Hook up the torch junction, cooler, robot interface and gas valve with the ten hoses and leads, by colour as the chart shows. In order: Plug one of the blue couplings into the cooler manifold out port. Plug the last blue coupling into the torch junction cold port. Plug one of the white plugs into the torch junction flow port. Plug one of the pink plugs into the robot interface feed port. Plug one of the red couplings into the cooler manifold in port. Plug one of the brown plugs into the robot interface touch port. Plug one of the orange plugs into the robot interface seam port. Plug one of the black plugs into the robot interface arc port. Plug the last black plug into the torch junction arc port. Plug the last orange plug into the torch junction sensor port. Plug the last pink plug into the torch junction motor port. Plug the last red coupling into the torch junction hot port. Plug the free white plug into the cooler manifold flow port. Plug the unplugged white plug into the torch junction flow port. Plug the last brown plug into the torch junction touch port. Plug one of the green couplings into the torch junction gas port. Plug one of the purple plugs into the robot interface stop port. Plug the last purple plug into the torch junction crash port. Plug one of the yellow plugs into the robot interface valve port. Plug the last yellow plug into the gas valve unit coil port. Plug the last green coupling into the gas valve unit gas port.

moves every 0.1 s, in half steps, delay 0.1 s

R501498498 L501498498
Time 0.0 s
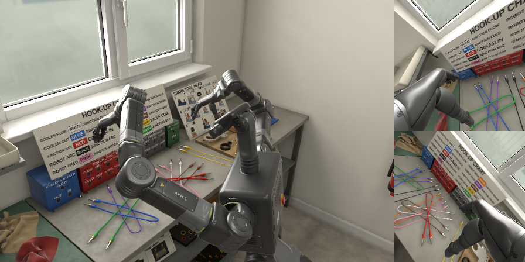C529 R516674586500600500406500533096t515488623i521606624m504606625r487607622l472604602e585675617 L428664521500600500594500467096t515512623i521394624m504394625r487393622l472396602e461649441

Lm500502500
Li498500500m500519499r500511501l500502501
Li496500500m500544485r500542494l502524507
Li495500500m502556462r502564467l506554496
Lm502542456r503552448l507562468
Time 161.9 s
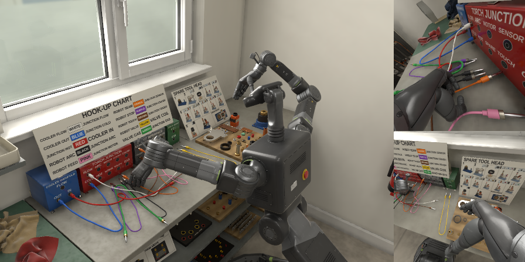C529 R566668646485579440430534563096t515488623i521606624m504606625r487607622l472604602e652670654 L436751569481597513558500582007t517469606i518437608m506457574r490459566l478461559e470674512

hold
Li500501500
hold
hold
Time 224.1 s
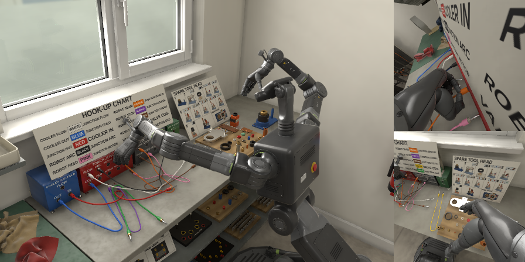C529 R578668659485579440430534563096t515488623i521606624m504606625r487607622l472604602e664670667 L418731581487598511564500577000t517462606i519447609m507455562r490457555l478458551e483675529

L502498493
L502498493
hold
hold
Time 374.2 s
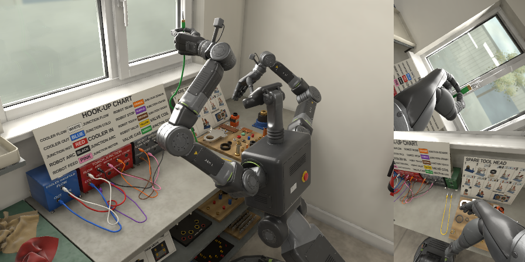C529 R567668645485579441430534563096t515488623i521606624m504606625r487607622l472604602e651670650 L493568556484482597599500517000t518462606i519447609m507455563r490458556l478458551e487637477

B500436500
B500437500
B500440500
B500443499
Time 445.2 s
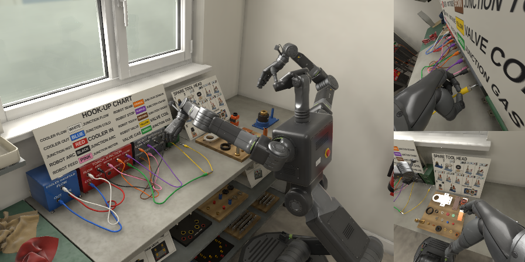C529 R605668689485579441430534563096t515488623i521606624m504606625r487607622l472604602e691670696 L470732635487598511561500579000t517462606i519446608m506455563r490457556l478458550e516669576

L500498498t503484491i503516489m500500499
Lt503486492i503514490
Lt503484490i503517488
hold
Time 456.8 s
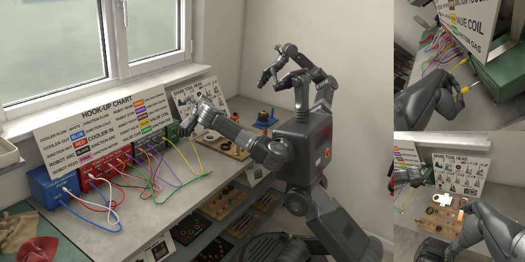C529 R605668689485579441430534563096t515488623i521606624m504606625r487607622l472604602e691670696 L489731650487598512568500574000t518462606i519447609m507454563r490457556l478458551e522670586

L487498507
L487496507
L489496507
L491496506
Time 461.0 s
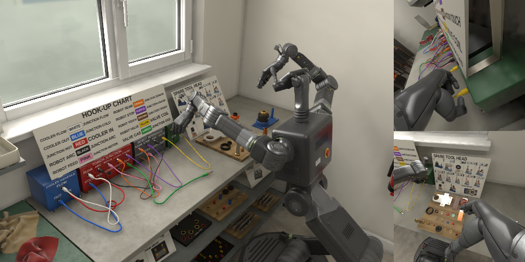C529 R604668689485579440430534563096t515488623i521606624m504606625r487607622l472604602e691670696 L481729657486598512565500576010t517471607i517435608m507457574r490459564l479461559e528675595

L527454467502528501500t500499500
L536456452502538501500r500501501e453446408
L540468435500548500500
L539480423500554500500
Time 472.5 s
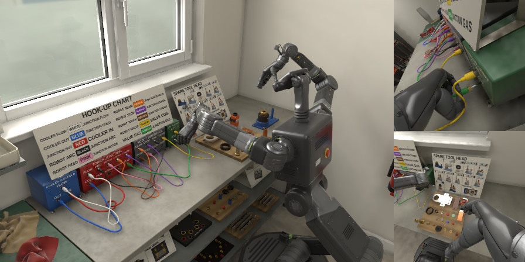C529 R605668689485579440430534563096t515488623i521606624m504606625r487607622l472604602e691670696 L487744652484598513561500579000t517462607i519446609m507455562r490457556l478458551e522680589

L491498506
L493498504
hold
hold
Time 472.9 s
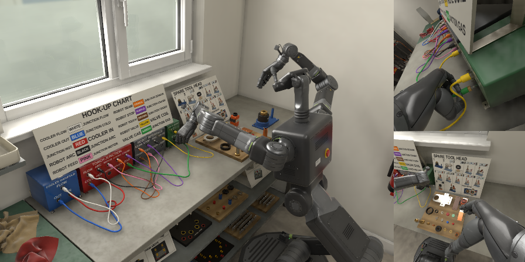C529 R605668689485579441430534563096t515488623i521606624m504606625r487607622l472604602e691670696 L485744653484598513561500579000t517462607i519446609m507455562r490457556l478458551e523681591

hold
L494496501503500503500
L491494504506500507500
L487494507506500509500
L485494508506498507500
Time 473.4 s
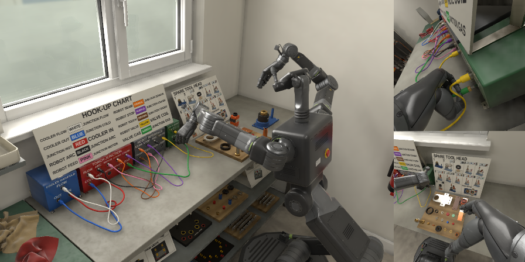C529 R605668689485579441430534563096t515488623i521606624m504606625r487607622l472604602e691670696 L485744654482597514561500579000t517462607i519446609m507455562r490457556l478458551e523681591

L485496508503498505500
L485494508
L482494511503500503500
L480494511503500503500
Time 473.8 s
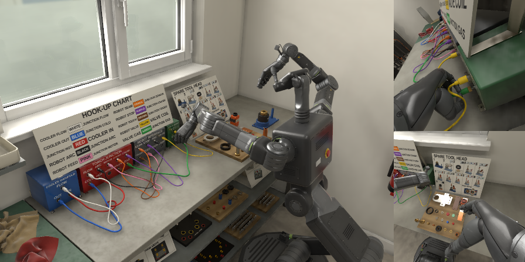C529 R605668689485579441430534563096t515488623i521606624m504606625r487607622l472604602e691670696 L483743655479596516561500579000t517462607i519446609m507455562r490457556l478458551e524681592

L483496508503500503500
hold
hold
L489494505
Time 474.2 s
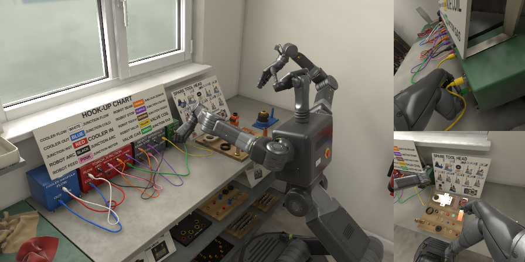C529 R605668689485579440430534563096t515488623i521606624m504606625r487607622l472604602e691670697 L482744656477596517561500579000t517462607i519446609m507455563r490457556l478458551e524682593

L485496508
L486496510
hold
L487496507
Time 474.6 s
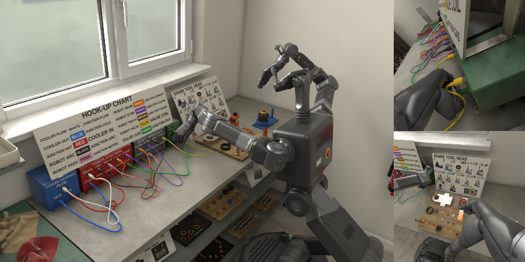C529 R605668689485579441430534563096t515488623i521606624m504606625r487607622l472604602e691670697 L481744656477596517561500579000t517462607i519446609m507455563r490457556l478458551e525683594

L488496503
L494496499
L497496497
hold
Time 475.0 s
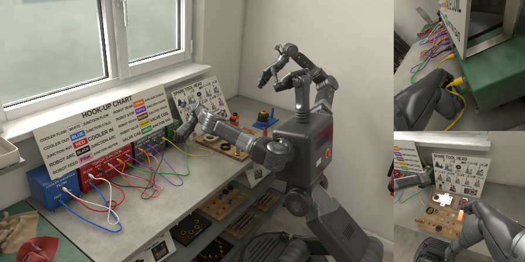C529 R605668689485579441430534563096t515488623i521606624m504606625r487607622l472604602e691670696 L481744657477596518561500579000t517461607i519446609m507455563r490457556l478458551e525682593

L500496498
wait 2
L498496499t505474480i507526477
L498496500500500500500t504481487i505519484m500501503r500501502l501500501
Lt501495496i501503494m500502507r500502506l501502505
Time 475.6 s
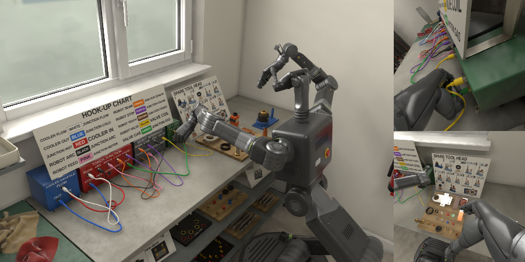C529 R604668689485579440430534563096t515488623i521606624m504606625r487607622l472604602e691670696 L481744656477596518561500579000t517462607i519446609m507455563r490457556l478458551e524682593

Lt500507500i499491498m500501507r500502509l501503506
Lt501510501i499489499m500500506l501502506
Lt501512502i499489500m500500504l500501504
L501494496t501509500i499495500m500500505r500500502l500500502
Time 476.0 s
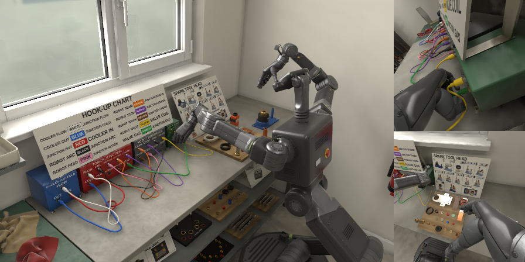C529 R605668689485579441430534563096t515488623i521606624m504606625r487607622l472604602e691670696 L481743657477596518561500579006t517468607i518437608m506456570r490459564l479461557e524682593

L506490492i500499500m500500507l500500502
L513482487i500501500m499499507
L520474481t500498500
L529458475t500497500i500501500
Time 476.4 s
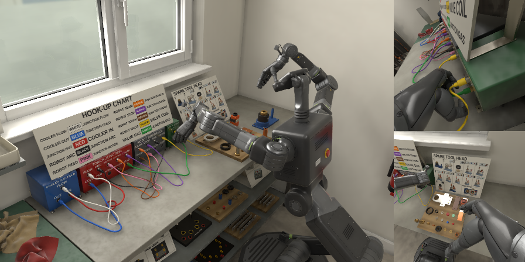C529 R604668689485579440430534563096t515488623i521606624m504606625r487607622l472604602e691670696 L483741655477596518561500579014t518474606i518434608m506456577r490459566l478461560e524680592

L540444468t500496500m500500499
L550426459m500500498
L558416451t500497499
L567412443497500497500t500499500m500500498
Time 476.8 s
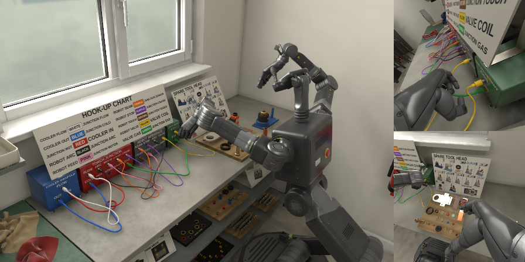C529 R604668689485579440430534563096t515488623i521606624m504606625r487607622l472604602e691670696 L489732651476596518561500579011t518471606i518435608m506456577r490459566l478461560e520672585

L571414438497500495500e508416455
L574416433494500493500t500501500e528390454
L578418430494500491500e549374455
L579424427494498491500e548394453
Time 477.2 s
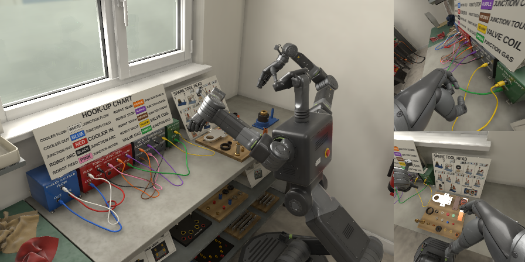C529 R604668689485579440430534563096t515488623i521606624m504606625r487607622l472604602e691670696 L505714638479596516561500579010t518470606i518435608m506456575r490459566l478461560e521655575

L577426428494498491500e546410450
L569434434494500491500e541430455
L557444445494500491500e534446461
L544460459494500493500
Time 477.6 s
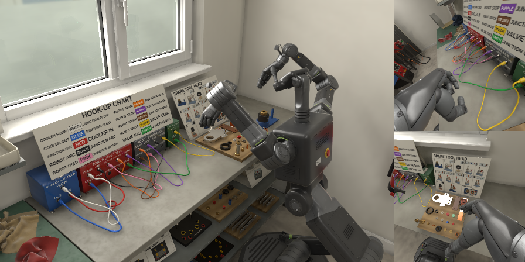C529 R605668689485579440430534563096t515488623i521606624m504606625r487607622l472604602e691670696 L519700625483598513561500579010t518471606i518435608m506456575r490459566l478461560e530637565

L528472473
L515484486
hold
hold
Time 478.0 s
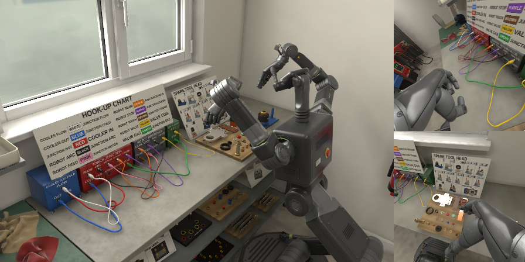C529 R604668689485579440430534563096t515488623i521606624m504606625r487607622l472604602e691670696 L524696620486598511561500579010t518471606i518435608m506456575r490459566l478461560e533632561

hold
hold
hold
hold
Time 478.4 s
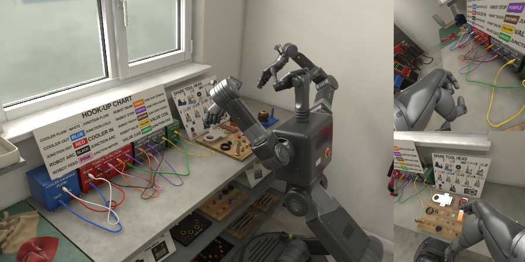C529 R604668689485579440430534563096t515488623i521606624m504606625r487607622l472604602e691670696 L524696620486598511561500579010t518471606i518435608m506456575r490459566l478461560e533632561

hold
hold
hold
hold
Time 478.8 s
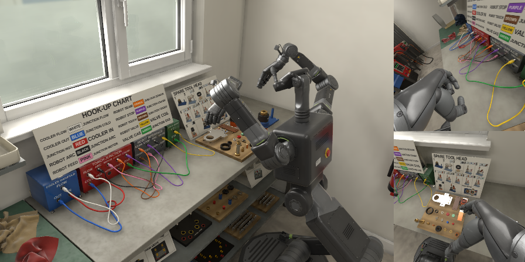C529 R604668689485579441430534563096t515488623i521606624m504606625r487607622l472604602e691670696 L524696620486598511561500579010t518471606i518435608m506456575r490459566l478461560e533632561

done
